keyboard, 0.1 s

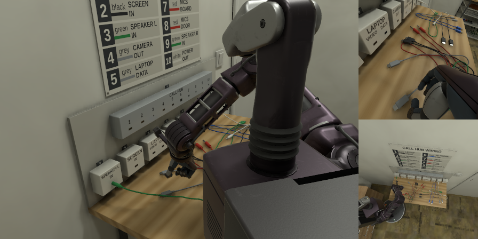R -43 489 692, -48 88 2, 62 32 71, 10, tips 14 23 91, 14 55 92, 5 36 62, -9 34 55, -18 33 50. Base. Camera 1422, -2 40 92, 100 5 0

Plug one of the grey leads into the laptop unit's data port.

> a7 f2 w16 i1 q8 j2
